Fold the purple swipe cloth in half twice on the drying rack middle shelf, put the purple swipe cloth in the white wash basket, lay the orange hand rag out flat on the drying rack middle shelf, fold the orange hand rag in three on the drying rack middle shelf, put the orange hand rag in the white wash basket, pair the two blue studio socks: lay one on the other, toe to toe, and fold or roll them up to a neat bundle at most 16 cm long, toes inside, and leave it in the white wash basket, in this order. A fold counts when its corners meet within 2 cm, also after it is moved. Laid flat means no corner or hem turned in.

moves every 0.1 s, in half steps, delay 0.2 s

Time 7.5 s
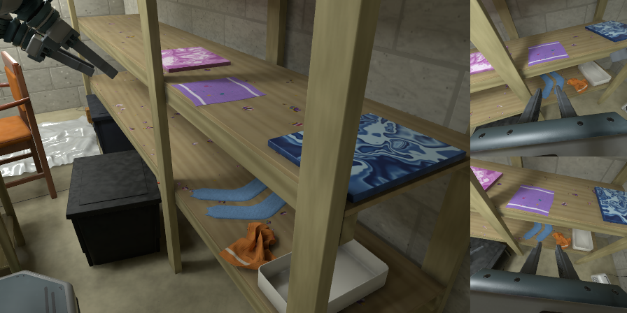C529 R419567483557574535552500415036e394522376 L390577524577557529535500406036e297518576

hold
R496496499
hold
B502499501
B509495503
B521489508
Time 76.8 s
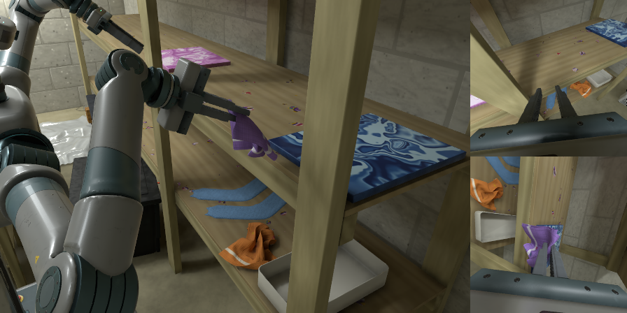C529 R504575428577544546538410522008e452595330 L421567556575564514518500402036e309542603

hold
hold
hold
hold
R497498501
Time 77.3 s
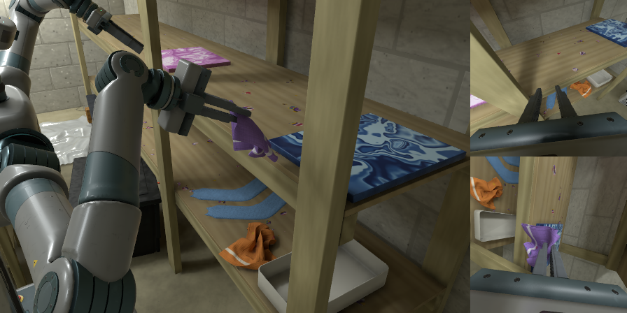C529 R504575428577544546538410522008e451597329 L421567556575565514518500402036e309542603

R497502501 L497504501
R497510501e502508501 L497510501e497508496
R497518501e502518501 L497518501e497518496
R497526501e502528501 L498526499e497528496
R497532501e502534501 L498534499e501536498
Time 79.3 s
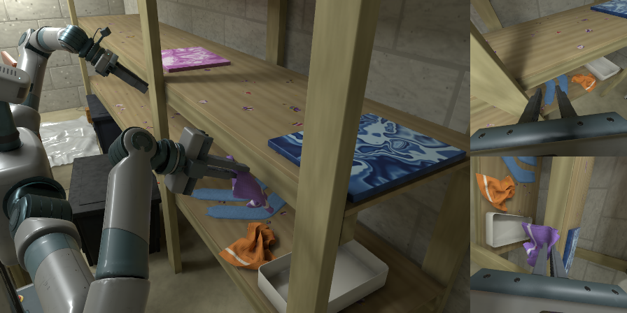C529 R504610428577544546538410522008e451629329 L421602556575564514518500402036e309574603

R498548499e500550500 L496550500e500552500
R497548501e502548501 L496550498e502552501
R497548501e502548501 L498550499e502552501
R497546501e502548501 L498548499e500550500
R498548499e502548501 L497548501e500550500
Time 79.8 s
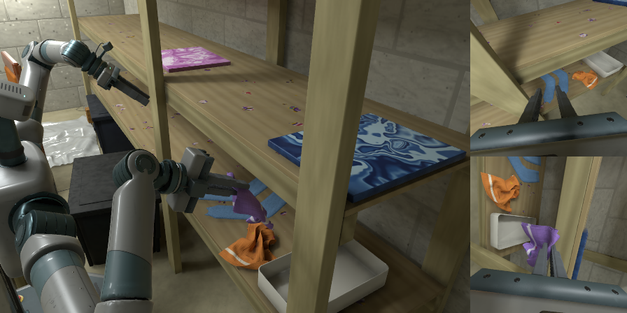C529 R504621428577544546538410522008e451641329 L421613556575564514518500402036e309585603

R498546499e502548501 L497546501e500550500
R498550499e500550500 L497550501e502552501
R497548501e500550500 L497550501e502552501
R497548501e502548501 L498550499e502550501
R497546501e502546501 L498546499e500548500
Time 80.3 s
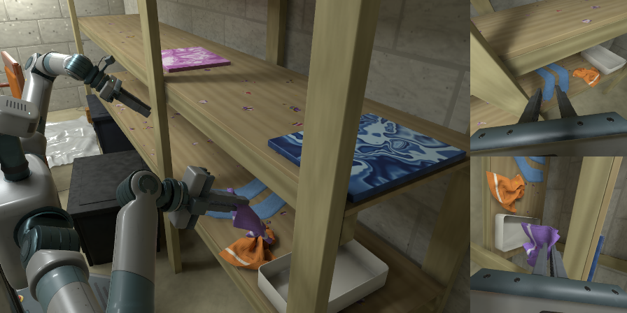C529 R504632428577544546538410522008e451651329 L421624556575564514518500402036e309596603

R498544499e502546501 L498546499e500548500
R498548499e500548500 L497548501e500550500
R498546499e502548501 L497546501e500550500
R497548501e502550501 L497548501e502552501
R497546501e502548501 L498548499e502552501
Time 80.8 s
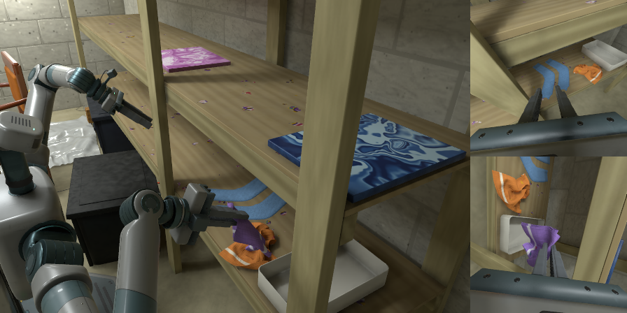C529 R504643428577544546538410522008e451662329 L421635556575564514518500402036e309607603

R497548501e502548501 L498550499e502552501
R498550499e500550500 L498550499e500552500
R498552499e500552500 L497552501e500552500
R498550499e500552500 L497550501e500552500
R498548499e502550501 L497548501e500552500
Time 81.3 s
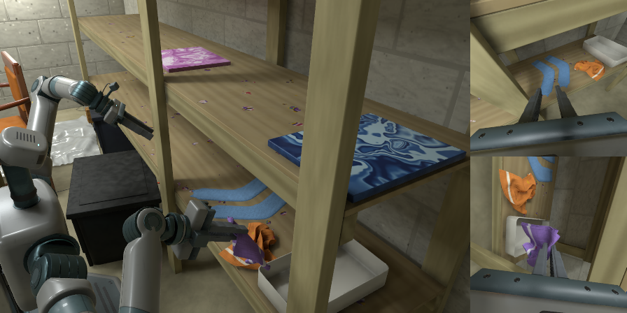C529 R504654428577544546538410522008e451673329 L421646556575564514518500402036e309618603

R498550499e502550501 L498550499e502552501
R497548501e502548501 L498548499e502550501
R497546501e502548501 L500548500e502550501
R497544501e502546501 L499546502e500550500
R498540499e504544502 L497542501e499548497
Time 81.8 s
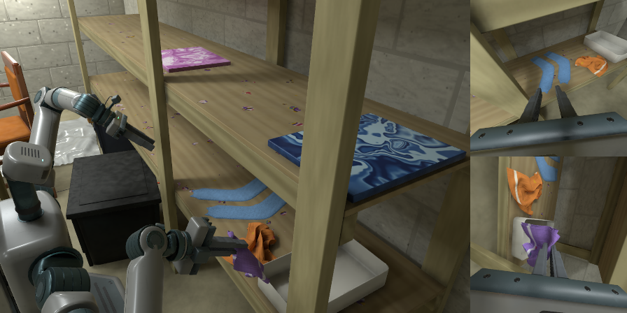C529 R504665428577544546538410522008e451685329 L421658556575564514518500402036e309629603

R498532499e504538505 L498534499e499542497
R498524499e503528504 L498524499e501532498
R498516499e502518501 L498516499e501522498
L497508501
hold
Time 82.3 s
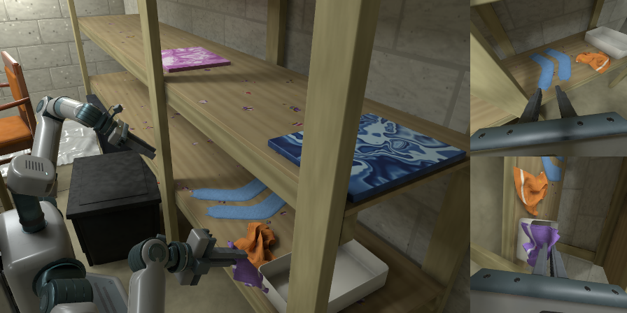C529 R504673428577544546538410522008e451694329 L421666556575565514518500402036e309639602

hold
hold
hold
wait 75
R540500519501504498500
R583502536503506495500
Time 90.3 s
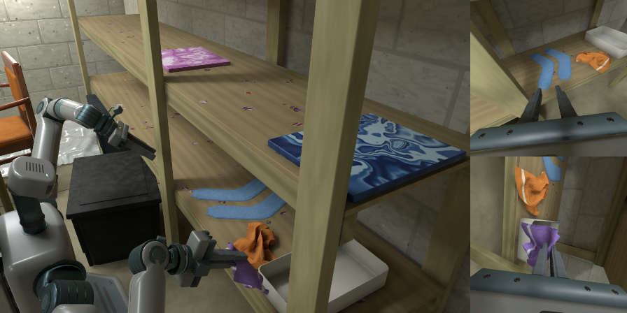C529 R504674428577544546538410522008e451696329 L421666556575564514518500402036e308640602

R615504548501508494500
R623504550502508492500
R622504552505508491500e536456539
R621508554505508491500
R618512555503508495500
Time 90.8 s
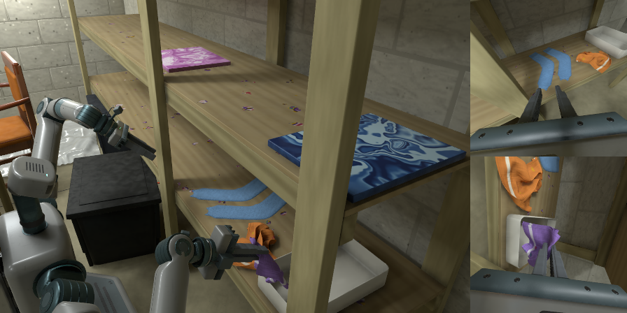C529 R521675435580542543537409520008e456690334 L421666556575564514518500402036e308640602

R617518556
R615522560499504502500
R614524562499502502500e549456571
R613528565498500504500
R610530566498500504500
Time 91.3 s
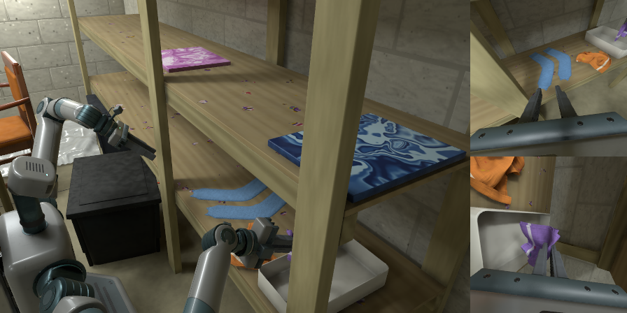C529 R548679447583540540536408517008e466681345 L421666556575564514519500402036e308640602

R610532566497500505500
R610532566497500505500
R608532565497500505500e548476599
R599532561497500505500e542480596
R570536543497500505500
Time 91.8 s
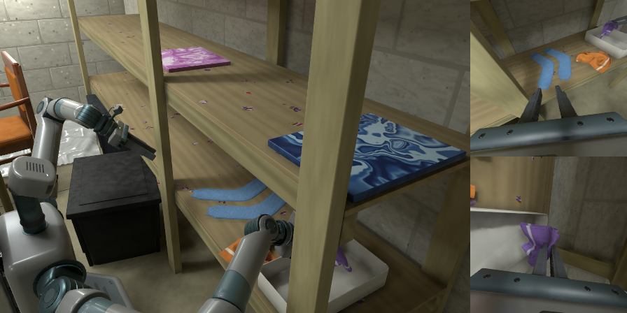C529 R572686461581544539540410519008e477673363 L421666556575564514519500402036e308640602

R537542524495500509500
R500546500494502511500
R475550487494500512500
R458550476494500511500
R454550472494500511500
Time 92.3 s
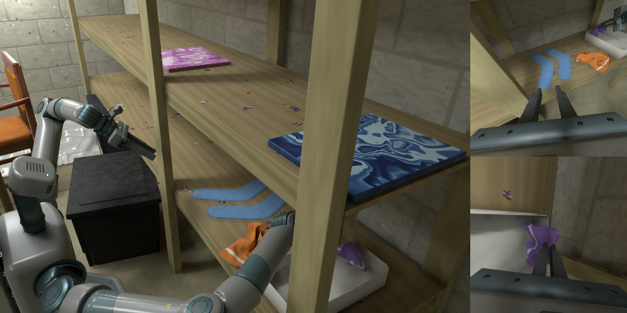C529 R586696470578551538546414522008e483671376 L421666556575564514518500402036e308640602

R452548471494500511500
R453548473494500512500
R455548474493500514500
R457548475493500514500e490504479
R460548477494500515500
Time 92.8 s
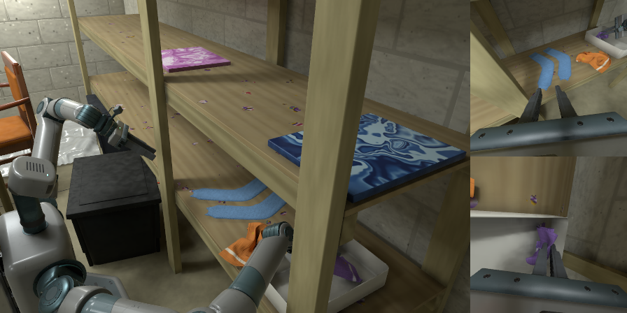C529 R577707464573558535553419526008e481675369 L421666556575564514518500402036e308640602

R465542480494500515508
R473528483493500514500
R477512488494500511519
R480498490495500509500
R480494490496500507500
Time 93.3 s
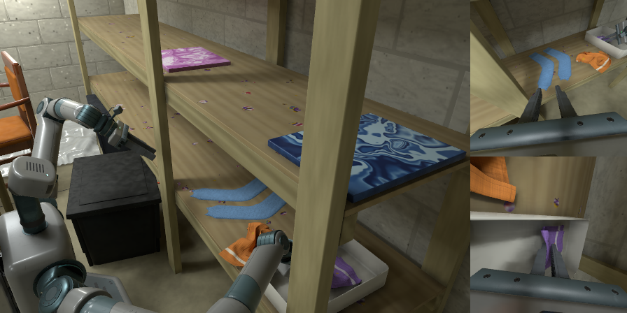C529 R569717459566568532561426529012e479676365 L421666556575565514518500402036e308640602

R478488486495500509500
R469480482495500509500
R464468479494500511500
R464460479495500509500
R470440484498500504500
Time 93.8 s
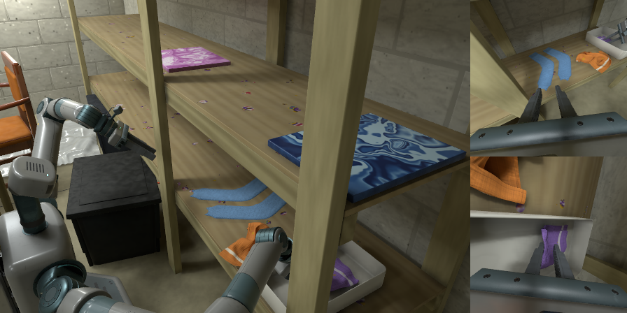C529 R564716456562573529566432532025e478675364 L421667556575565514518500402036e308640602

R477424488502500496500e486478488
R484406492506500489500e484476487
R488406494506500488500e485476490
R491430495
hold
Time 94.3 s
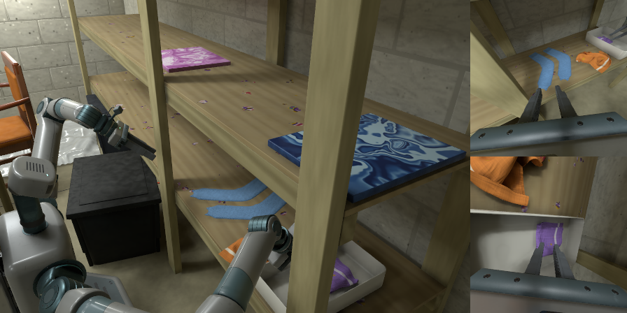C529 R558703453561574529566432532025e475671361 L421666556575564514518500402036e308640602

hold
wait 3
R499498502
R498498504
hold
hold
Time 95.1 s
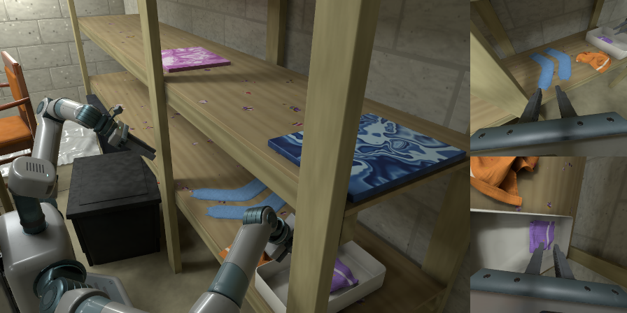C529 R557694452564571531564429531025e474669360 L421666556575564514518500402036e308640602

hold
R515502515511516513506
R531508527520532526510
R544512536526544536500
R546514537529548540504
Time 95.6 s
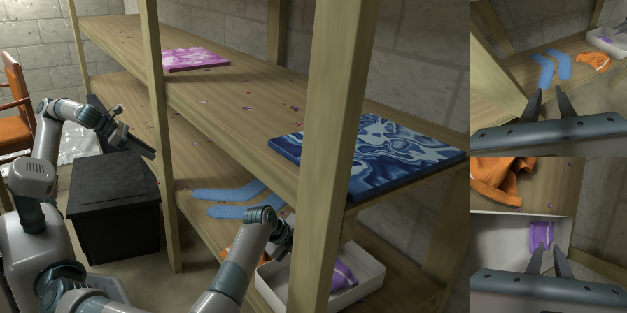C529 R558695453563571530566430528030e475669361 L421666556575564514518500402036e308640602

R546514537532548539500
R543514538530548538504
R543516538529550535500
R543516538528552533504
R541520537526554529500
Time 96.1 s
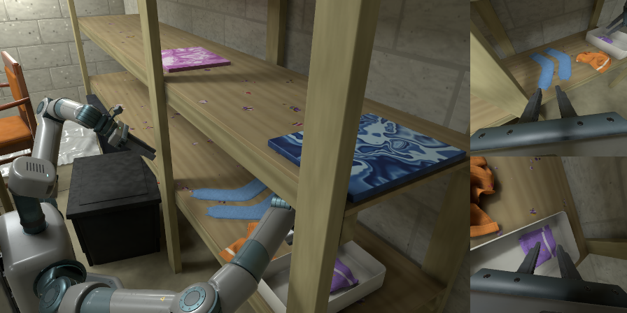C529 R568698461550582527587452488043e482664379 L421666556575564514518500402036e308640602

R540522536524556528504
R540524536523558525500
R540524536523560525503
R538524535523560525500
R534522534521556524500
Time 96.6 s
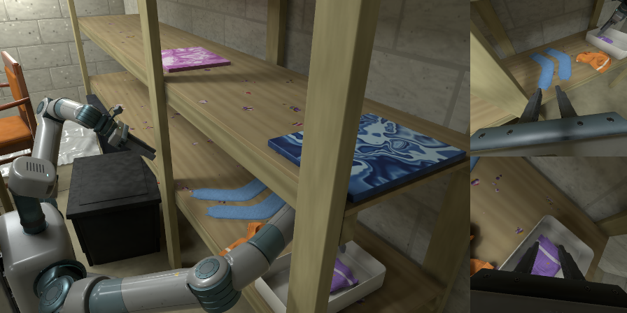C529 R577703470540588526581479445051e487664399 L421666556575564514519500402036e308640602

R524516524514538516500
hold
hold
hold
hold
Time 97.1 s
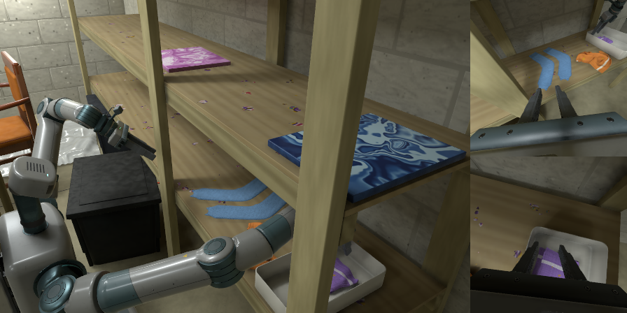C529 R584708476534591525558500419054e489667418 L421667556575565514518500402036e308640602

R499506502498504499489
R498516504496506495478
R496524507494508495500
R496526507494508495489e502500496
R496524507495508497500
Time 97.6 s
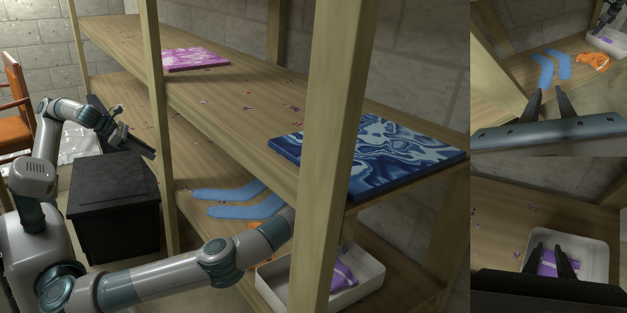C529 R584710476536591522556498417032e489667418 L421666556575564514518500402036e308640602

R496524507495508497495
R497526505495506497500
R498526504
R497528501498502499500
R498526499
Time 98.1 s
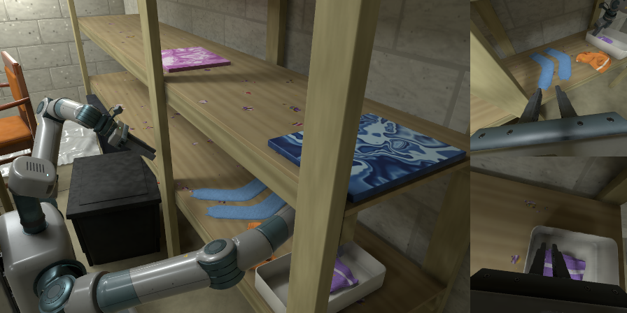C529 R584716478540590516551493414016e490667417 L421667556575564514518500402036e308640602

R498518499
hold
hold
R498506499496500498496
R498504499495500497493
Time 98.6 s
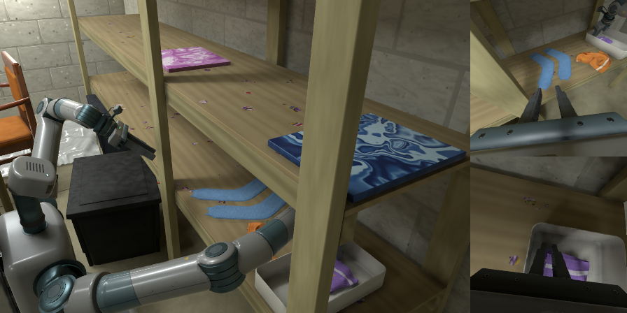C529 R584720478540590516551492414015e490669415 L421666556575564514518500402036e308640602

R500504500493500496500
R500504500493500496497
R500504500493500496500
R499504497493500496507
hold
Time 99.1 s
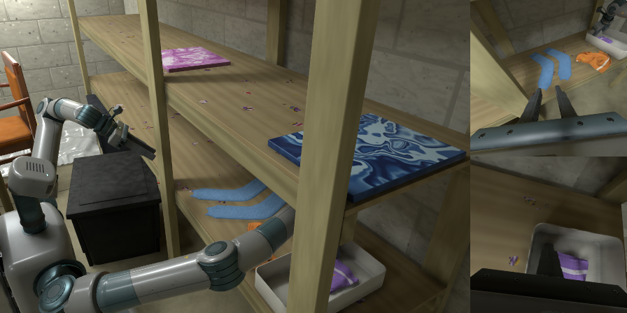C529 R583720478542590512550488414000e490668416 L421667556575564514518500402036e308640602

hold
hold
R498502499
R498488499
R498472499499500502514
R499460497503498504500
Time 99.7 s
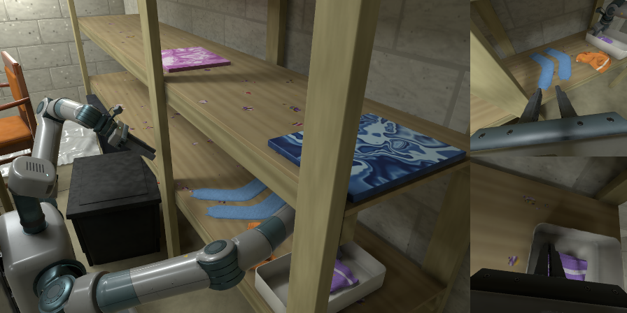C529 R584720478544589510550485415004e490668416 L421666556575564514518500402036e308640602

R500456496507494504531
R500462491512492506500
R501466489514490507518
R501468489515490510500
R500472491513490509500
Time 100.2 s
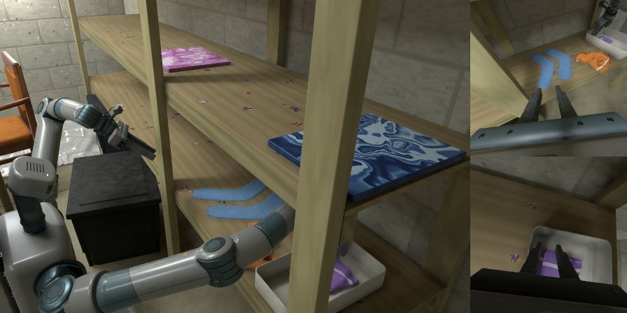C529 R584712477540590516553491416050e489666417 L421666556575564514518500402036e308640602

R501480494510494507500
hold
hold
hold
hold
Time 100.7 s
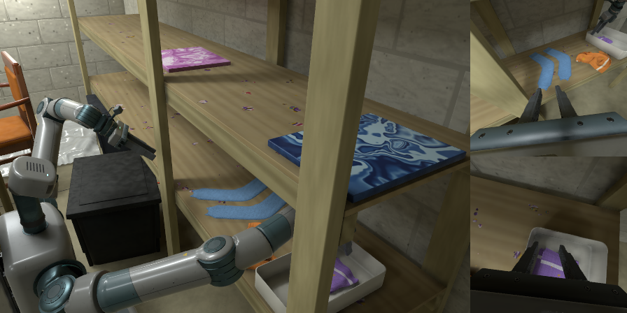C529 R584708476534591524558500419054e489667418 L421666556575564514518500402036e308640602

R498508504499490497488
R496518507499480497476
R495526509500474500500
R494526511500472500488
R494526511500472500500
R494526511498472499496
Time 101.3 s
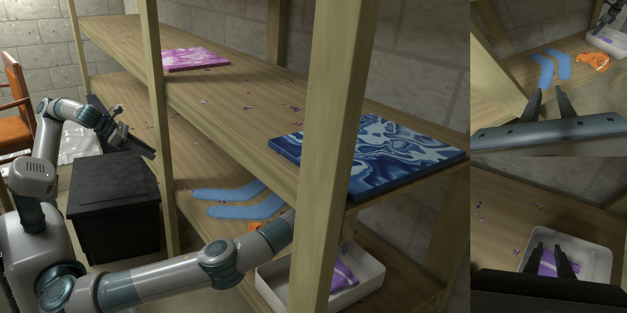C529 R584711477532591528567499426019e490668418 L421666556575564514518500402036e308640602

R495526509498478499500
R496528507500484500500
R498528504
R498526499500496500500
R497516501
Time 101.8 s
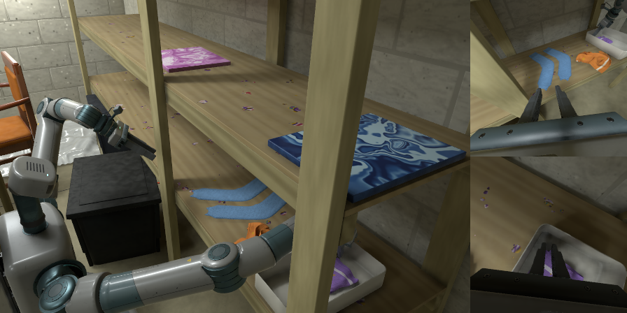C529 R583718479527591532579499438014e491673419 L421666556575564514518500402036e308640602

hold
R498506499500500500500
R498506499500500500495
hold
hold
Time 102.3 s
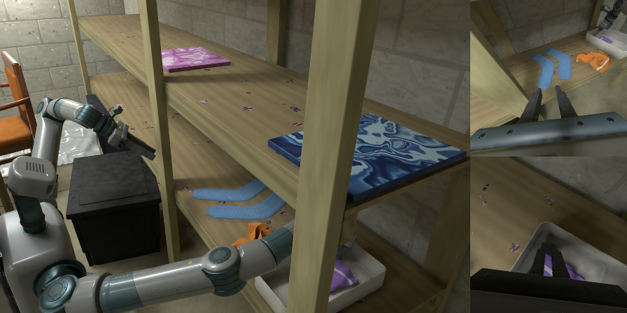C529 R583720479527591533579499439013e492674418 L421666556575564514518500402036e308640602

hold
R500506500500500500497
hold
R498506499500500500504
hold
hold
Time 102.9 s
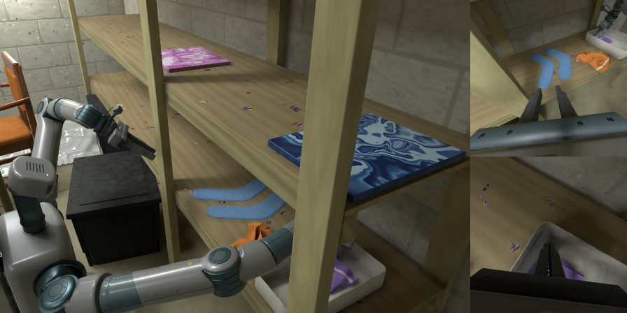C529 R583720479527590533579499439003e492675417 L421666556575564514518500402036e308640602

hold
R500504500
R500490500
R499472497499502502514
R500460496500510500500
R499454493500518500519
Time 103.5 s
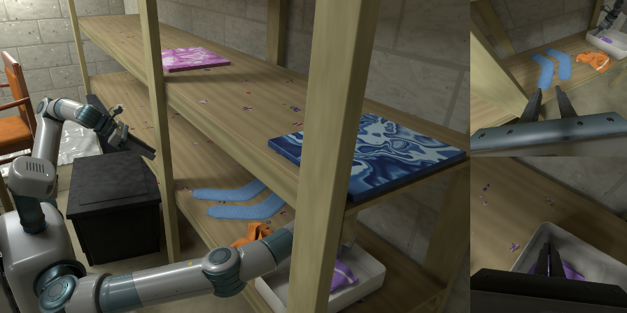C529 R583720479527590533579499439004e492674417 L421667556575564514518500402036e308640602

R499460488500526500500
R502466488500532500518
R503468486502534501500
R503470486502534501500
R501478489500524500500
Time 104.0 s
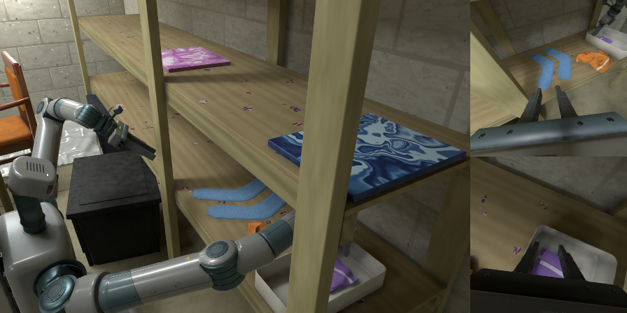C529 R584712478531591529570499429055e490670418 L421666556575564514518500402036e308640602

hold
hold
hold
hold
R489474499506502492495 L533518479501506503500
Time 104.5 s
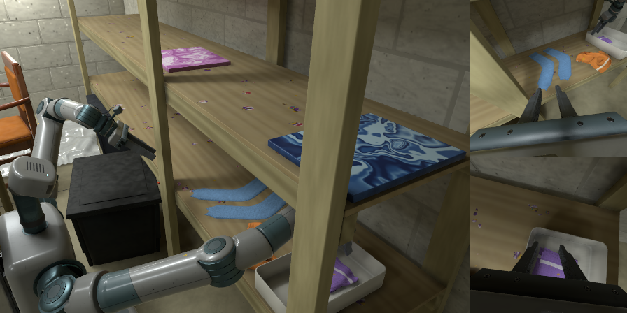C529 R584708476535591524558500418055e489667418 L421666556575564514518500402036e308640602

R479452498512506481490e489472409 L568536461501512507500
R462442499517508475500 L591550450499516511500
R444448503517510475500 L593550451499518511500
R423464510514512482500 L585548458500516509500e595496491
R402478515509514487496 L575542464501516507500e582498489
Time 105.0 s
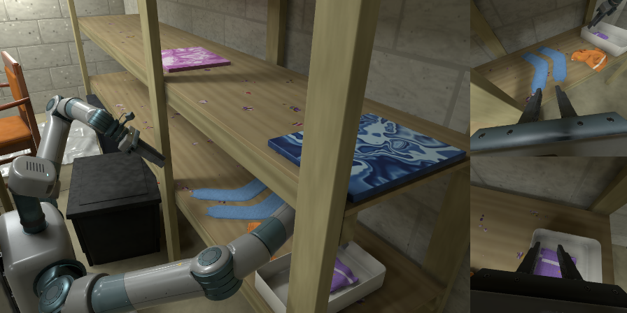C529 R580701476545584528555499416045e488663405 L432673550573568509512500401036e319638601

R386490520506516492500 L564536472501514507500
R375498523504518493500 L558532479499514506500
R371504523503518495500 L558530480499514506500
R369508522503518495496e481472481 L558532480499514506500
R368510519503518495500e483470493 L557532478501514507500
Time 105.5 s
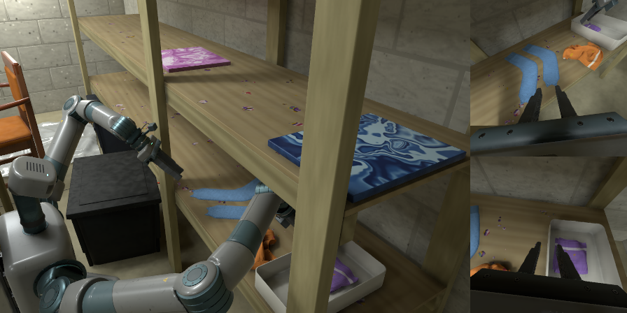C529 R558697479557577527544499410041e482658387 L448682543569573501500501400036e337637599

R369512518502520496500e486468506 L558530476501514507500
R369518513501526507500e490464528 L559530474501512507500
R369524509498534521500e492458550 L562530471500512509500
R369530504496540534500e495456563 L563528470501512507500
R368534502493542539500e496462568 L564528468501512507500
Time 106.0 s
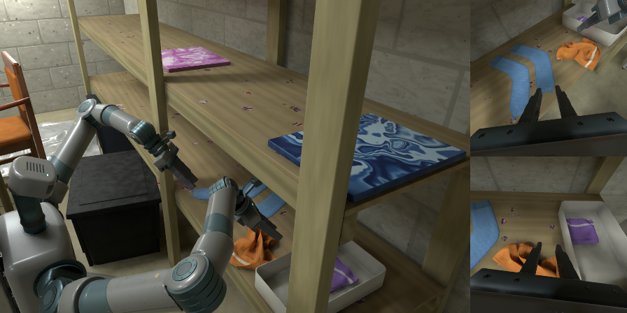C529 R530701483562576519529501404037e478652385 L462689538563577494490501401036e352640597

R369536500492544541500e496468568 L563526465503512508500
R372536499493542539500e497476562 L560526466503510508500
R408526499496530529500e499484545 L544518476502508505500
R449512498 L523508487
R482502500498506508500
